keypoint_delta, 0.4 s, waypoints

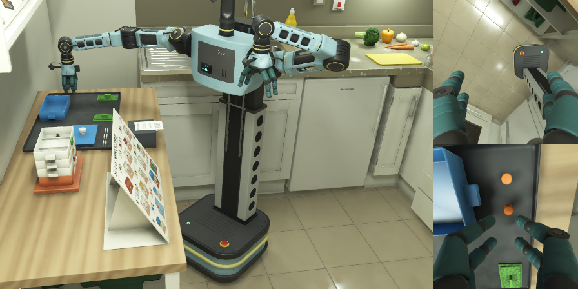R -681 869 2053, 0 100 0, -8 0 100, 27, tips 19 -22 131, 19 21 131, -19 22 131, -19 -22 131. L 172 602 1502, 0 100 0, -73 0 69, 112, tips 19 66 131, 19 -66 131, -19 -66 131, -19 66 131. Base. Camera 927, 2 49 87, 100 -4 0

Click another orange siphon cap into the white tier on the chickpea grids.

R495534504499501496499500505t500499500i500500500m500500500r500500500 L500500500 B500500500
